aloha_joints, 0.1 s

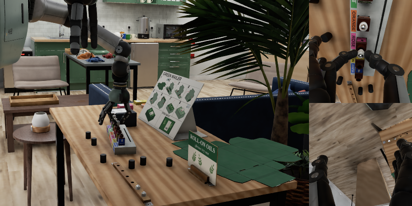R joints 165 55 -134 131 -84 42 62, 366 -303 499, 0 0 -100, 0 100 0, 126, tips 0 -75 145, 23 74 147, 0 74 147, -23 74 147. L joints 79 73 -107 98 -64 -6 -57, 421 467 107, -3 0 -100, 99 16 -3, 10, tips 0 16 144, 23 -77 145, 0 -12 146, -23 -77 145. Torso joints 850. Base. Camera 487 -1164 566, 5 97 -22, 100 -5 3
[1.373, 1.271, -1.869, 1.702, -1.122, -0.109, -0.993, 0.08, 0.000, 0.016, 0.144, 0.023, -0.077, 0.145, 0.000, -0.012, 0.146, -0.023, -0.077, 0.145, 2.872, 0.957, -2.336, 2.288, -1.469, 0.735, 1.090, 1.00, 0.000, -0.075, 0.145, 0.023, 0.074, 0.147, 0.000, 0.074, 0.147, -0.023, 0.074, 0.147, 0.850, 0.000, 0.000, 0.000]

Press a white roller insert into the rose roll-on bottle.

[1.368, 1.268, -1.871, 1.699, -1.116, -0.110, -0.993, 0.00, 0.000, 0.005, 0.140, 0.023, -0.078, 0.145, 0.000, 0.004, 0.139, -0.023, -0.078, 0.145, 2.872, 0.957, -2.336, 2.288, -1.469, 0.734, 1.090, 1.00, 0.000, -0.075, 0.145, 0.023, 0.074, 0.147, 0.000, 0.074, 0.147, -0.023, 0.074, 0.147, 0.850, 0.000, 0.000, 0.000]
